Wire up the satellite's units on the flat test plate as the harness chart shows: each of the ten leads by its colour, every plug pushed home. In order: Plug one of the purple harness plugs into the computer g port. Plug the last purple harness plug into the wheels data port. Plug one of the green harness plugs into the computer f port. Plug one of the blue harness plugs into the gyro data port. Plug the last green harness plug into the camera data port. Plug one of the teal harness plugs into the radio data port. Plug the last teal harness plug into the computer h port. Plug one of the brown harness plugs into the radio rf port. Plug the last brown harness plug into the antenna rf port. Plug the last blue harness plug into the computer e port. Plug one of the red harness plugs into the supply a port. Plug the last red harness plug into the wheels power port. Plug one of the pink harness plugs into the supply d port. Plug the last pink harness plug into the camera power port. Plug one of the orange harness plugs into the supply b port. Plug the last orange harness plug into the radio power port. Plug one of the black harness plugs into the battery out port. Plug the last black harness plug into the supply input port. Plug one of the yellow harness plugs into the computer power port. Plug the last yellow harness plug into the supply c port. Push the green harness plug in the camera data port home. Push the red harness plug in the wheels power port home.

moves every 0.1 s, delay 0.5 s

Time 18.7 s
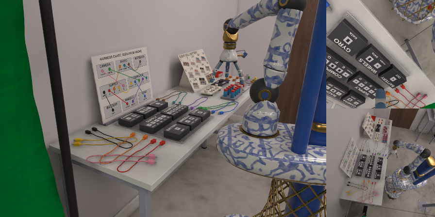C521 R579584577500600500479500402142t500418647i571541647m429541647e616496509

hold
B499498499
B498493495
B496487489
B493480484
B490474480
B488469476
B487465472
B486461469
B484458467
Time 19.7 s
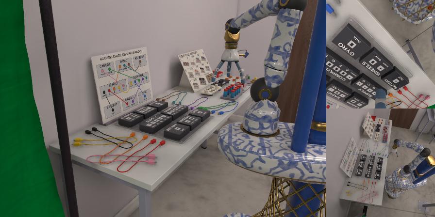C521 R583584581500600500477500403142t500418647i571541647m429541647e618496511

B484457466
B483456465
B484457466
B484458467
B485461469
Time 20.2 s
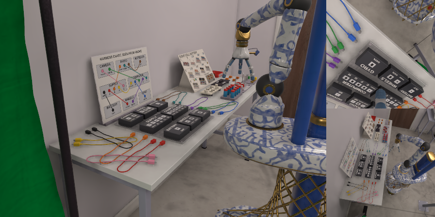C521 R600584598500600500468500405142t500418647i571541647m429541647e629496527

B487464472
B489469476
B491474480
B493480484
B495487490
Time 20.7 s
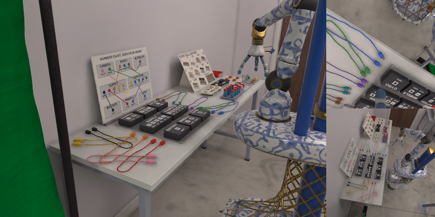C521 R630584622500600500455500411142t500418647i571541647m429541647e647496545

B498494495
hold
hold
hold
R491497502499504501500t500501500i499500500m501500500
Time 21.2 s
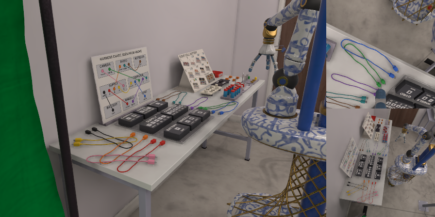C521 R646584632500600500449500414142t500418647i571541647m429541647e660496556

R480495504498508501500t500507500i494497500m506497500
R470498507496513501500t500512500i490494500m510494500
R465502508495517502500t500511500i491494500m509494500
R462504509494521503500t500509499i491495499m509495499
R462504508493523503500t500506500i491495500m509495500
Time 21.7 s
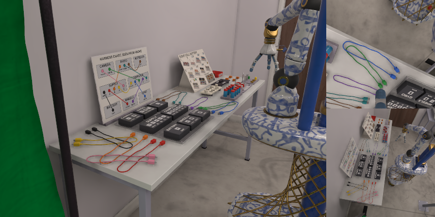C521 R648584633499600500447499415142t500418647i571541647m429541647e661496557

R463504508492524502500t500505500i490495500m510495500
R464504508492524501500t500505500i490494500m510494500
R466504508492524501500t500507500i490494500m510494500
R468503507492524501500t500508500i490494500m510494500
R469503507491524500500t500508500i490494500m510494500
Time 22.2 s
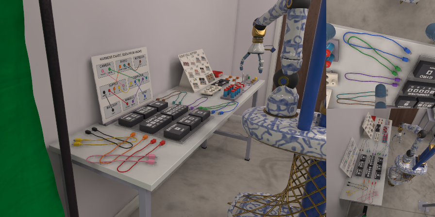C521 R630584637495600491424491435117t500433647i558533647m442533647e649495565

R470503507490524499500t500508500i490494500m510494500
R471504507490524499500t500508500i490494500m510494500
R472504507490523498500t500508500i489494500m511494500
R472503506490523498500t500510500i489494500m511494500
R473504506489523497500t500512500i489494500m511494500
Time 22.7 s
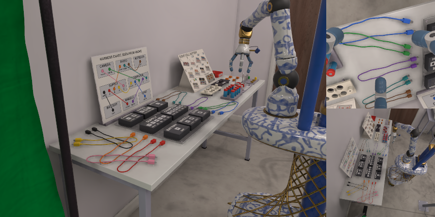C521 R611586641489597480404484477088t500443647i543525647m457525647e632497576

R474504506489523496500t500512500i495497500m505497500
R473504507489523496500t500512500i495497500m505497500e477517516
R473505506488522496500t500513500i496498500m503498500
R473506506488521495500t500503499i495497498m505497498
R474507506488521494500t500513495i482489491m518489491
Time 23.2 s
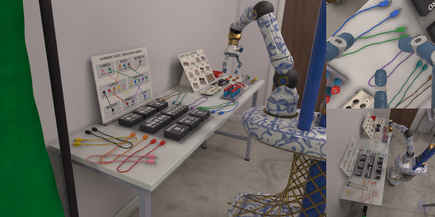C521 R595587644482593468403489523056t500456647i528516647m472516647e618504586

R473507506487521494500t500504500i500499500m501500500
R473508506487521493500t500509497i491495496m508495496
R474510506487521493500t500496502i508505504m491505504
R474511505486520492500t500498502
R474512506486520492500m493504503
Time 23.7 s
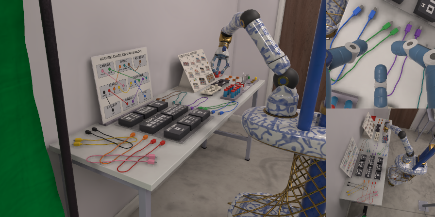C521 R582590647476587458419506558034t500472647i521512647m479512647e606513595

R474514506486519492500t500500501i504502501
R475516506486519491500e496523519
R475519506486519490500e499524520
R475522506485518490500e501526520
R476525505485518490500e500528520
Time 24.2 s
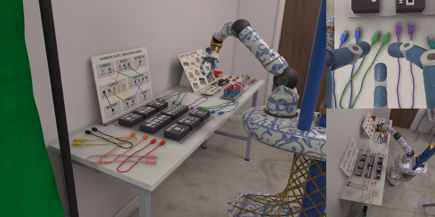C521 R566595650470579446453537580028t500476646i518510646m481511646e599525605

R478529506485518489500
R481534505485516489500
R484537504486515489500
R489536503488513491500
R493534501490511493500
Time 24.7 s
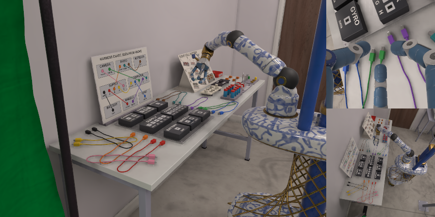C521 R553603652465570438486562577031t500477647i520512646m480511646e596539615

R496529499493507495500
R497522497496504497500
R498512498
hold
hold
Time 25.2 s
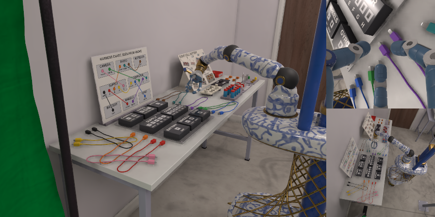C521 R543621654460560431521580557031t500477647i520512646m480511646e596559625

R501500500
R500501499
R496505493
R493509486500501500500
R491513482
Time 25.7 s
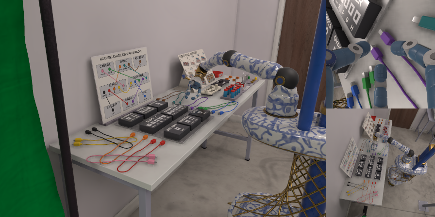C521 R542631653458557429529582549031t500477647i520512646m480511646e596566627

R491516482e487497487
R492516485
R494515490501501500500
R497512494
R499509496
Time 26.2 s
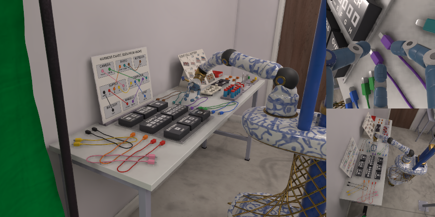C521 R540633650458557430529582549031t500477647i520512646m480511646e594565625

R499505498
hold
Ri500502501m499502501
Ri500503501m499503501
Rt500503500i498501501m502502501
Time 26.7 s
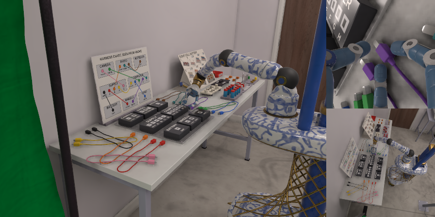C521 R537641643457557431530582549031t500477647i520512646m480511646e589565621

R500502499t500505500i496500501m504500501
R500503499t500505500
R499504500t500505500i495499500m505499500
Rt500505500i495499500m505499500
R500503500t500505500i495500500m505500500
Rt500505500i495500501m505500501
R500502499t500501500i498502500m502502500
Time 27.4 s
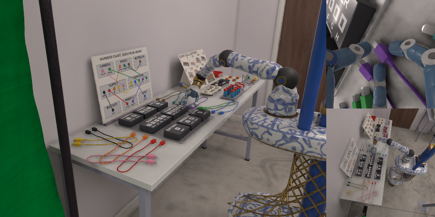C521 R537642643457558431530582549026t500479647i519509646m481509646e589565621

Rt500503498i494500497m506500497
Rt500506496i490498495m510498495
Rt500507496i488498494m511497494
R500498500t500507497i487497495m512497495
R500495500t500507497
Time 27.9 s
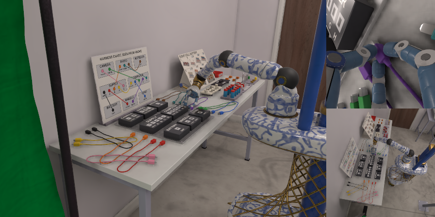C521 R537643643457558431530582549012t500487647i514504647m486504646e589566621

R500491500
R500488500
R500486500i488496494
R500485500
R500490500
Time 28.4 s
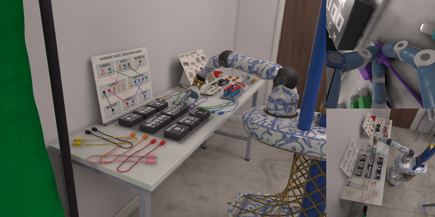C521 R537643643457558431530582549010t500489645i513504646m487504645e589566621

hold
hold
hold
R500493500502498502500t500506497i486495492m514495492
R500485499506497504500t500511494i479491487m521491487
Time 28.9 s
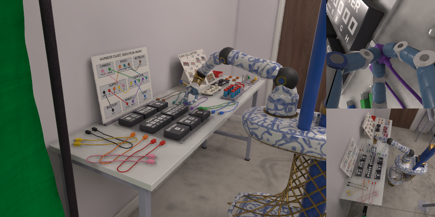C521 R536638643457558431530582549008t500492644i513505646m487504646e589561620

R500482498512495506500t500512493i478491486m522490486
R499482496516493508500
R497483494519492509500e494466475
R497483492521490509500t500510494e494466471
R496485490522489509500
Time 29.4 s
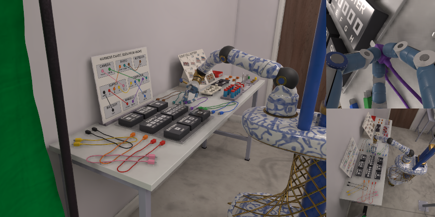C521 R536634643457558431528581552007t500492644i513504646m487504646e589560620

R495487489522488509500
R495490489522488508500
R495492488522487507500
R495494487522487506500
R495495487523487505500
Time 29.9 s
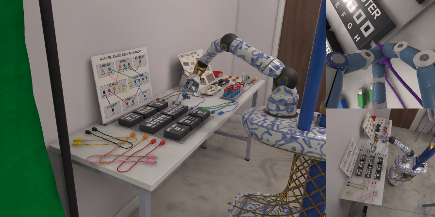C521 R535625640455572447506562578006t500493644i513504646m487504646e587542609

R494496486523487504500
R494497486522486504500
R494498486522486503500e505484472
R494498486522486502500
R494499485523486500500
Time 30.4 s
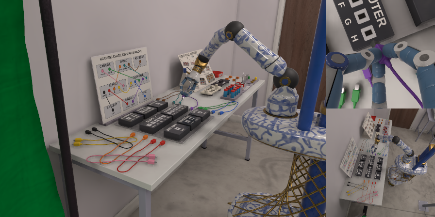C521 R533622635454582466481529594006t500493644i513504646m487504646e588527593

R494500485523486500500
R493499484522486499500
R493499483522487498500m522492486
R493500483521487498500
R492500483519488497500
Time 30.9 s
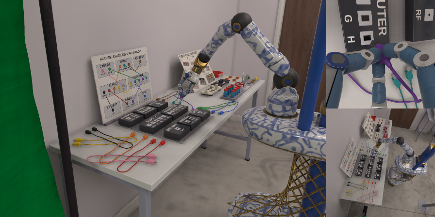C521 R529620628453588492454483587006t500493644i513504646m487504646e592517578

R493500484516490497500
R494501486512493498500
R497508492507496499500
R499514498
R500510500
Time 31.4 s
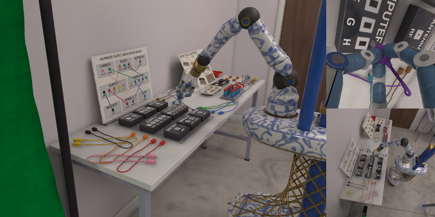C521 R526620620454587517433454559006t500493644i513504646m487504646e596511567

R500503500
hold
hold
R501502500
R502504500501500500500
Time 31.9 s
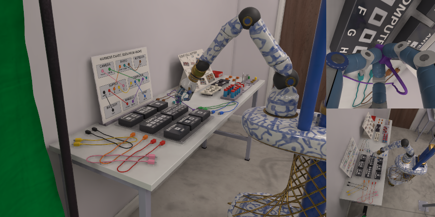C521 R524624615455586526427448545006t500493644i513504646m488504646e596511564

R502505501502500500500
R501505500502499500500
R501504500
R501503500500500500500
R500503500
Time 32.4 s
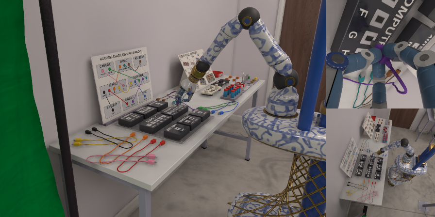C521 R524625615455585526427448545006t500493644i513504646m488504646e596511565

R500503500
R500504501
R500503500
R500502500
R500501500
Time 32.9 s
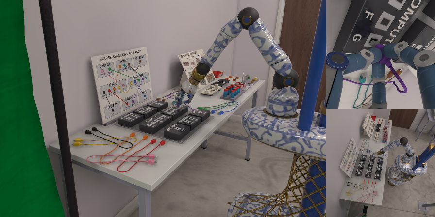C521 R525627615455585527427447543006t500493644i513504646m488504646e597511570

hold
hold
R500504500t500514491i472488480m529489480e500501508
R500506500t500516490i470487478m530488478e502502516
R500507501e502503518
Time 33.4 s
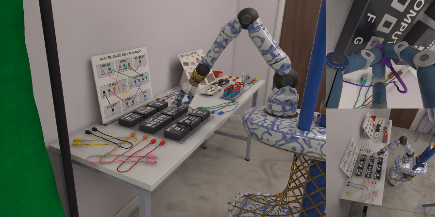C521 R525629615455585527427447543006t500493643i513504646m488504646e597511574

R500507501e501504515
R500509500t500514491e500505513
R500510501i470486477e499506512
Rm530487477e498504508
hold
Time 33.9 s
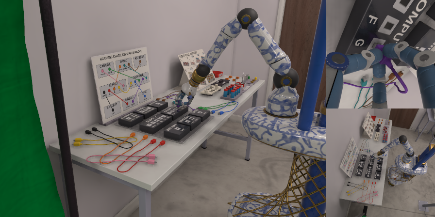C521 R525630615455585527427447543005t500495643i512505646m488505645e598512578

hold
hold
hold
R500503500t500506496i484492491m516493491
R500501500t500501500i499500500m501500500
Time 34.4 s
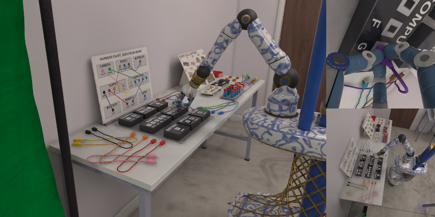C521 R525632615454585527427447543005t500495642i512505646m488505645e599513583

R500501500t500499500i501500500m499500500
R500501500t500499500i501500500m499500500
R499500500t500498499i501501499m499501499
Rt500497500i501501500
R500498501t500486502i507505500m493505500
R500497500t500485503i506505500m492507500
R501495499t500488503i504504500m494505501
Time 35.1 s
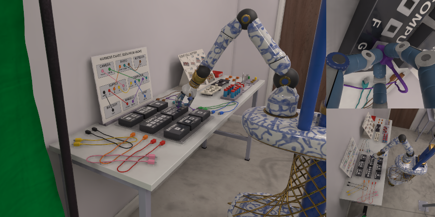C521 R525632615455585527427447543008t500494643i514506646m486506646e598512582

R501492500m499502501e496497476
R500488500e490498457
R498484499500500499500
R497479500497500496500
R499476501495500490500t500499500
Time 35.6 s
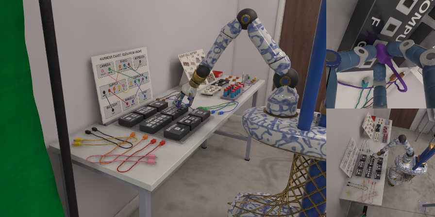C521 R525631615455585527427447543024t500482645i519510646m481510646e598512580

R500471502493500486500
R500468502491501483500
R501466503490501482500
R500467503490501482500
R500471503491500484500
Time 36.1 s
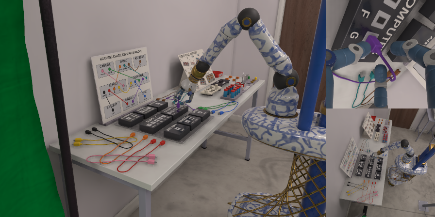C521 R524624615457587524425450544030t500477646i520511646m479512647e594512560

R500476503493499487500
R504483507494497492500
R510490513494494497500
R515496518493489498500
R518499522490485498500
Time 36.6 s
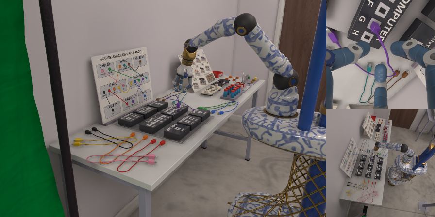C521 R525607615484598509416481550031t500476646i520511646m480512647e587518553

R519500523488482498500
R520502524486480499500
R519505522485478500500e496515539
R517509520485478501500e496519539
R514515517485479502500e497522539
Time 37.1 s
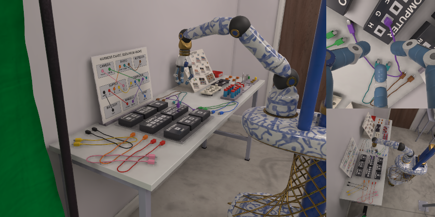C521 R529598619497600497410499543031t500476646i520511646m480512647e585520562

R512519514484480504500e497526538
R509522511484480505500
R507524509484480505500
R506526508483481506500
R505528506483482508500
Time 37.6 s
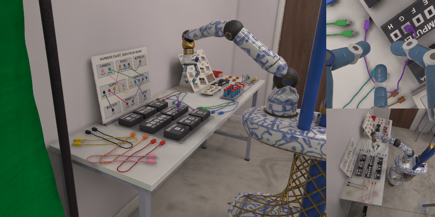C521 R538600629504597475401506509031t500476646i520511646m480512647e584526583

R503530504483483509500
R502529503484485509500
R501523503488489506500
R501515501493494504500
R502514498495496502500e507519513
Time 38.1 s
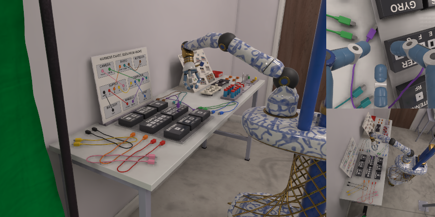C521 R544612635512584448406493467031t500476646i520511646m480512647e583543603

R502515496494495502500e514521517
R500510502496497504500e516521520
R499509504498499504500e512519513
R500514499498498503500
R500513497
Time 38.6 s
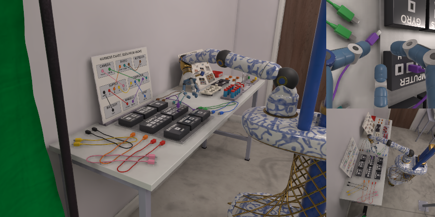C521 R545624637517572433418472450031t500476646i520511646m480512647e585565617

R500505498
R500500499499500500500
R500499500
hold
hold
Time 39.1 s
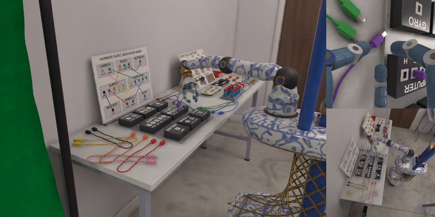C521 R546632636518567428423464447031t500476646i520511646m480512647e590576624

R500505490
R501510480
R503512478
R502514482501501501500
R501514489
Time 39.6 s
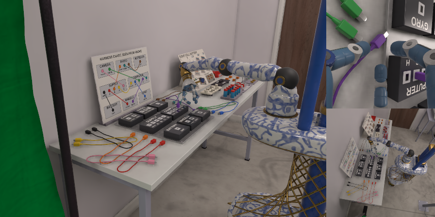C521 R546633636518567428424463447031t500476646i520511646m480512647e590578623

R501511495
R500506499
R499502501
R499502503t500498501
R499502504
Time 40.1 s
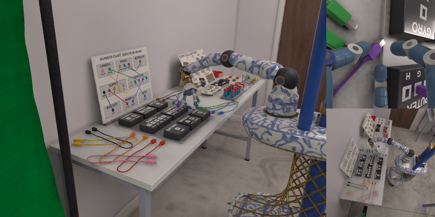C521 R546638628518566427424463447031t500476646i520511646m480512647e592565624

R500502503t500497502
Rt500496502
Rt500495502
Rt500494502
Rt500499502i499499501m502498500
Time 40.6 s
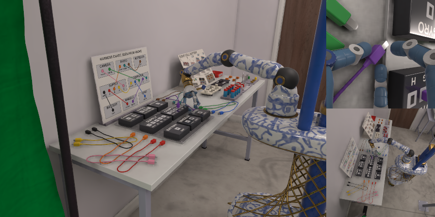C521 R546641626517567428423463447029t500479645i520511646m480512647e592566624

R500503501t500503501i497498501m504497500
R500504501t500504500i496498500m504497500
R500504500t500504500i495497500m505498500
Rt500504501i495497500m504497500
R500502499t500498501i495498500m499499500
R500503499i495497500
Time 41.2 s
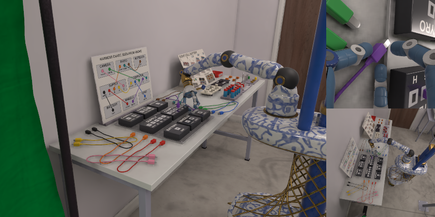C521 R546641627517567428423463447027t500480646i520511647m480511647e592567624

Ri495497500
Rt500503499i496498497m504496498
Rt500507498i494496495m508494496
Rt500509497i492495494m511492495
R500499500
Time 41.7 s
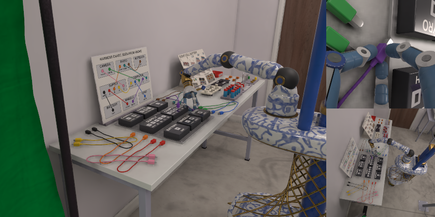C521 R546642627517567428423463447015t500486646i513508647m485510647e592568624

R500496499i493496496m510491495
R500492499i494497497
R500488500t500505497i500501500m506493496
R500485500t500506497i502502501
R500486500m506492496
R500491500
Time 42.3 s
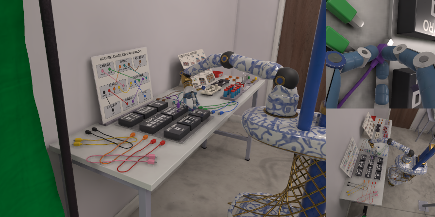C521 R546642627517567428423463447010t500488646i508505644m487510646e592568624

hold
Rt500505498i502500501m505493497
Rt500504498m504494497
R500498500t500505498i498499500m505493497
R500487499502499502500t500508496i495497497m508491495
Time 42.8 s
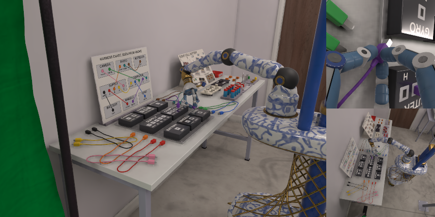C521 R546636627517567428423463447010t500487646i507505644m487510646e593563624

R500475498504498506500i494497497
R500467495508497510500t500509496i495497497m510490494
R500464490511496513500t500511495i495497497m512489492
R499464483514495515500t500512494i493496496m514488491
R498467477516494517500t500514492i492495494m516486489
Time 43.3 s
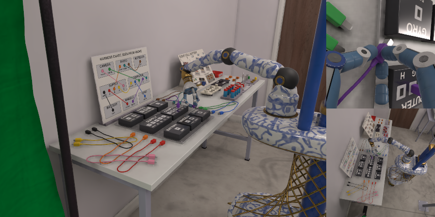C521 R546635627517567428423463448011t500487646i509505645m486510646e593563624

R498473472517493518500t500515491i491494493m518485487
R498480469517492517500t500517490i490494493m520484486
R497486467518492516500
R497491466518492515500i491495495
R498494466519491515500
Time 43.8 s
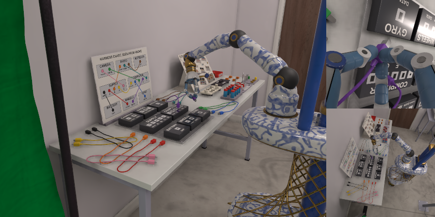C521 R546619623507580441435458436007t500487646i505503643m487510646e601535617

R498497466519491514500
R497499465519492513500
R497502464520492513500i492495495m519483486
R497505463522492512500
R497507465521493511500
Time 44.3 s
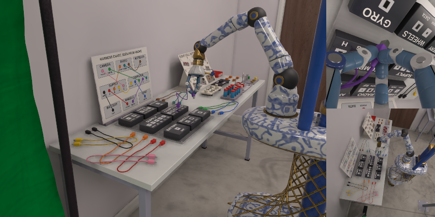C521 R544610607485594469458466416006t500488646i504502642m487509646e616509596

R497506473514495508500
R498505483508497505500
R498506490506498503500t499515491i495498497m516484488
R498506491506499502500t499513493i499500500m513485490
R499507491506499502500t499514492i498499499m514484489
